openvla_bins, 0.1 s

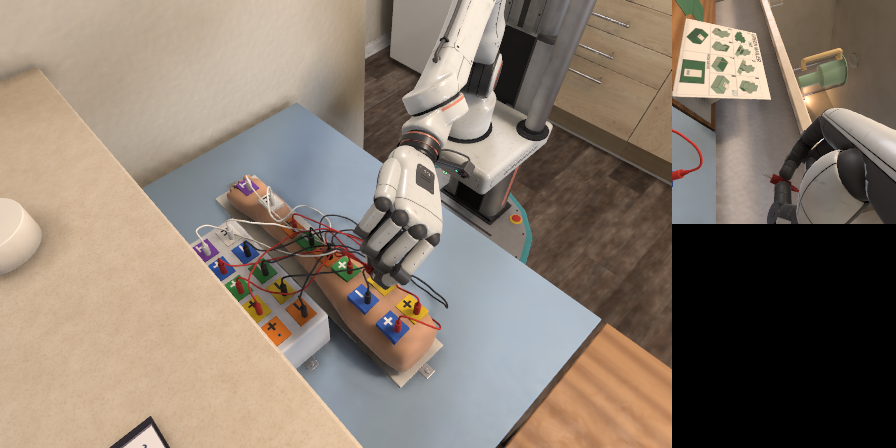R 50 78 678, -56 77 30, 16 45 -88, 0, tips 25 52 154, 26 78 157, 9 64 89, -14 62 79, -31 60 72. Base. Camera 860, -3 -62 -79

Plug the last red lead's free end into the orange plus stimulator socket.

125 129 127 128 124 129 0 128 128 128 128 128 128 128 128 128 128 128 128 128 128 128 128 128 128
